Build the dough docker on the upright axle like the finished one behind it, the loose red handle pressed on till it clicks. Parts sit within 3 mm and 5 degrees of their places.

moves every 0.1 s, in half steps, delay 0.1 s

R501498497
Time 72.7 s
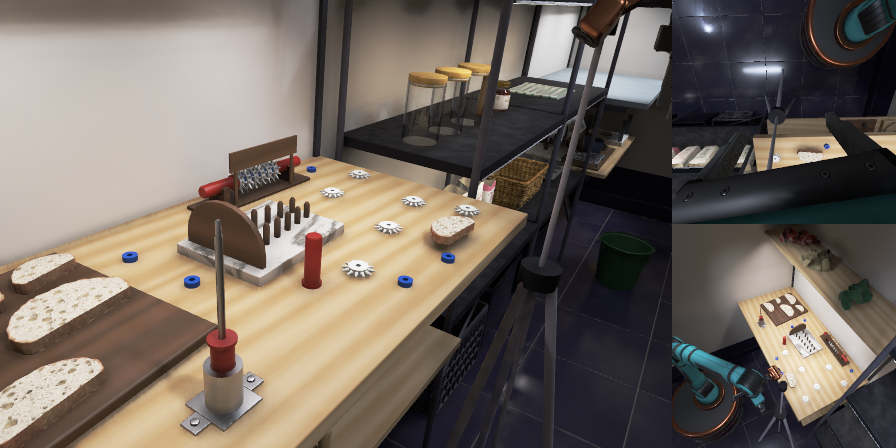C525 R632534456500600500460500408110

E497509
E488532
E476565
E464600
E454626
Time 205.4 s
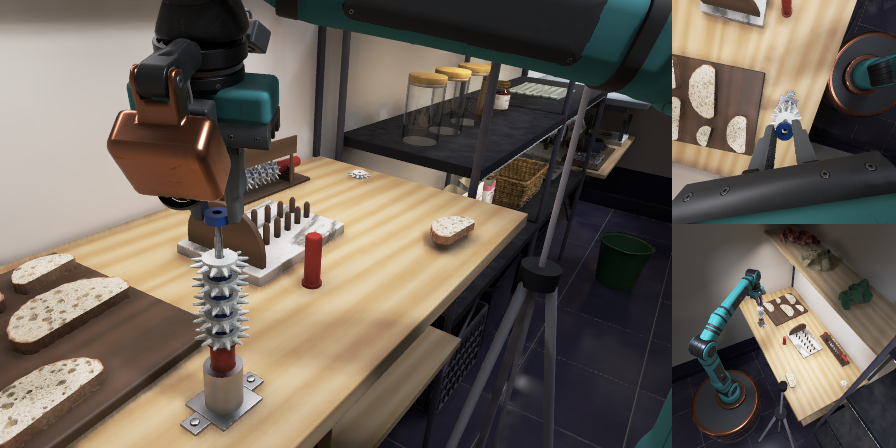C525 R475547365502598517599500490023

R504510500
R502510500
R502510500
R502510500
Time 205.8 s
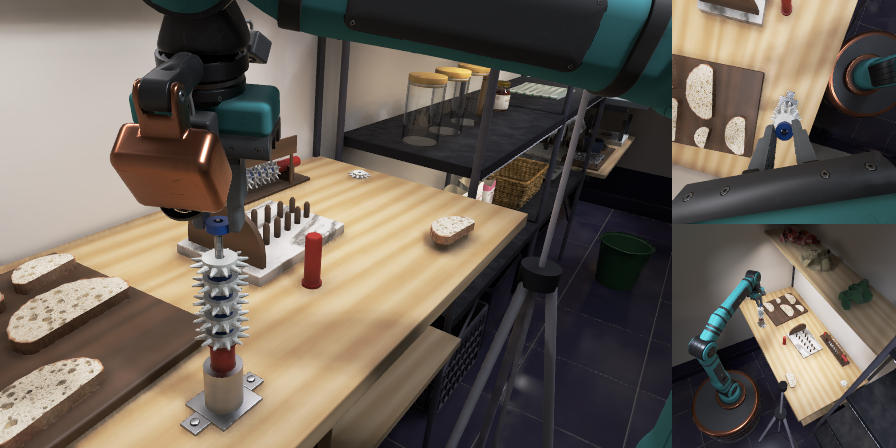C525 R475549365502598517599500490023

R502508500
hold
hold
hold
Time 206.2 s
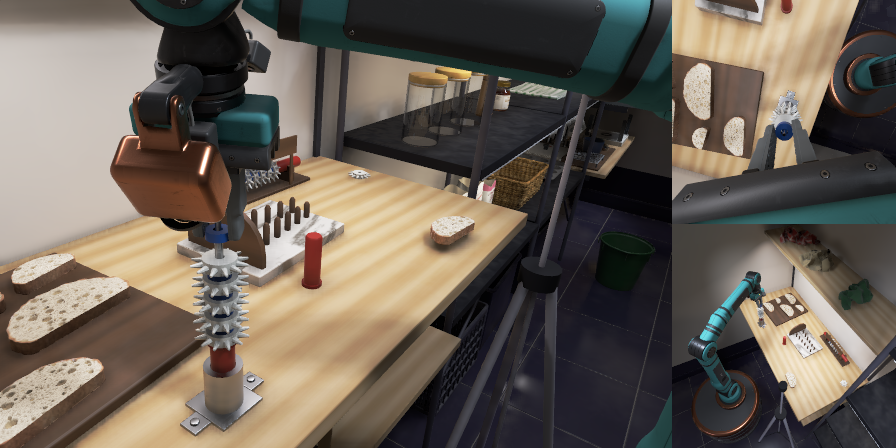C525 R475551365502598517599500490023

R504512502
R504524502
R504528502
R502522500
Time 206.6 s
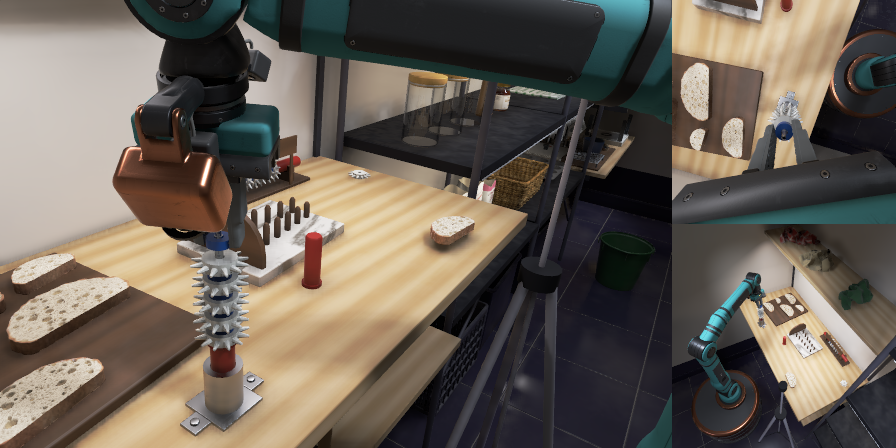C525 R476554365502598517599500490023

hold
R502504500500500500517
hold
hold
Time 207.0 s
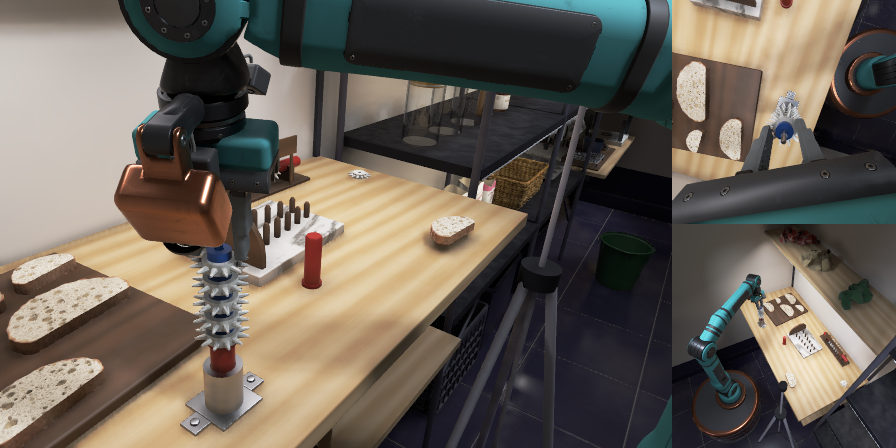C525 R475556365502598517599500490040

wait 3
R501472492
R501444486500500500532
R505416491
R511412511502500500500
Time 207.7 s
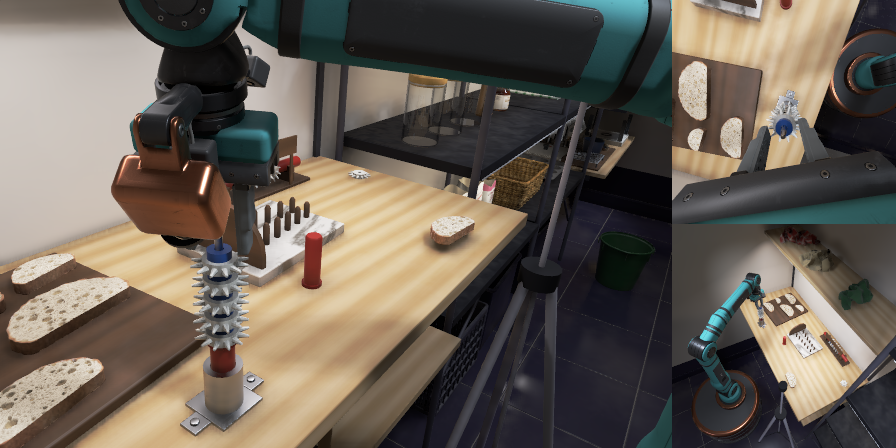C525 R475553364502598517599500490046

R520444554504502500500
R526486594506502499500
R531518619506504499500
R532528627
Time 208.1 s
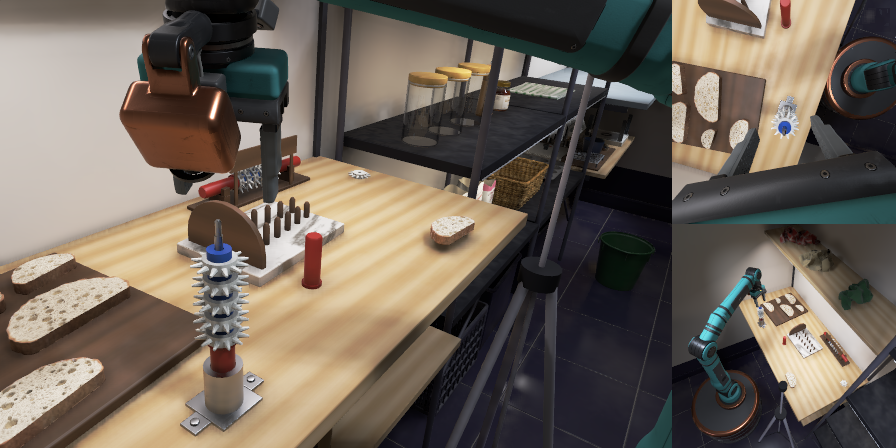C525 R477543371502598519599500489072

R533530629506502499500
R532532631508502499500
R534534631508504499500
R534532629508504499500
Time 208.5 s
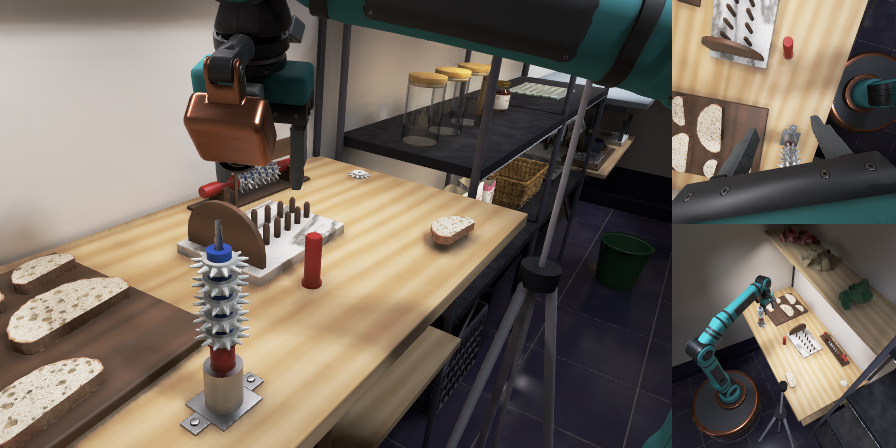C525 R483549396503597522599500487072

R533532629
R532532629508502499500
R532532629508502501500
R533532629508504501500
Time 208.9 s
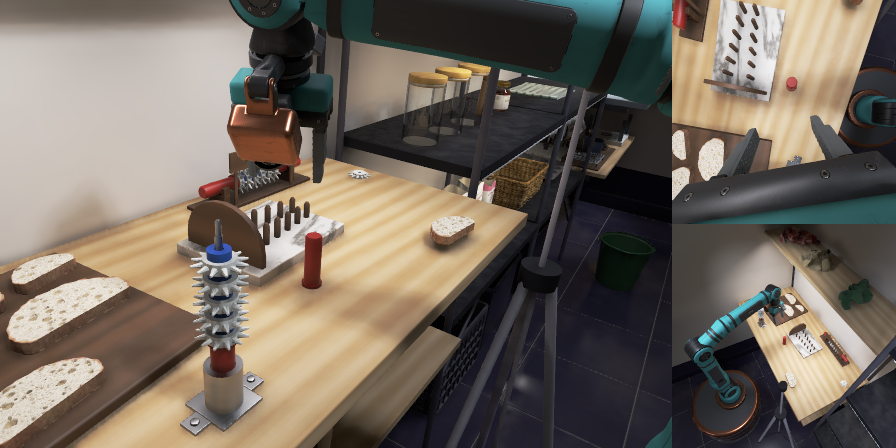C525 R488554415504597525599500486072

R531532629508504499500
R532532629508504499500
R531534629
R532532629506502499500
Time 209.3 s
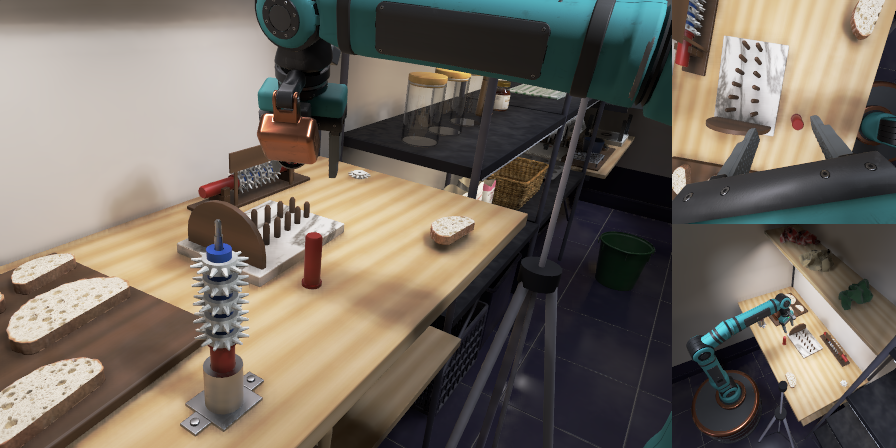C525 R493560437505596528599500484072

R532532628508502499500
R532532628508504499500
R533532628508504499500
R532532628508504499500
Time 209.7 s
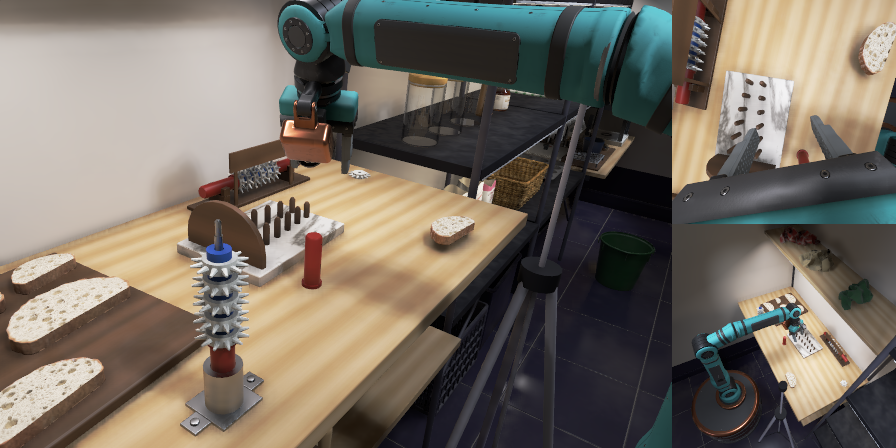C525 R499566460506595531598500482072

R530532629508502499500
R531532628508502498500
R532532628508502498500
R530532629508504498500
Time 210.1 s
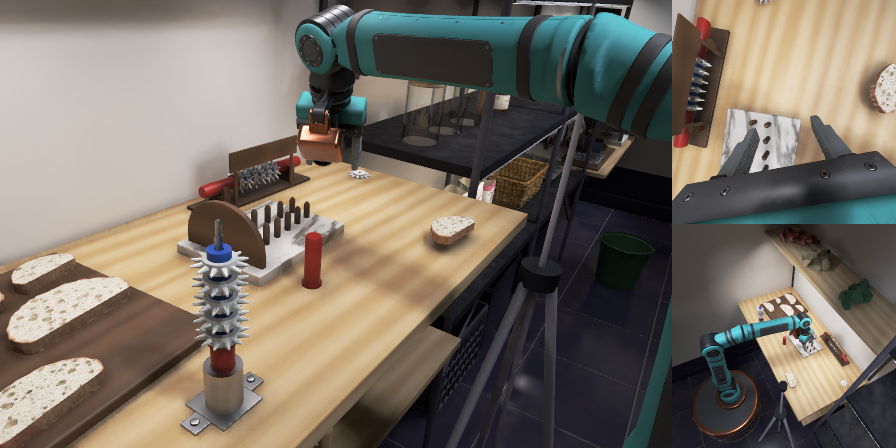C525 R504571482507594535598500480072

R530532627
R531532626506502499500
R532532628508502498500
R532532628508504498500
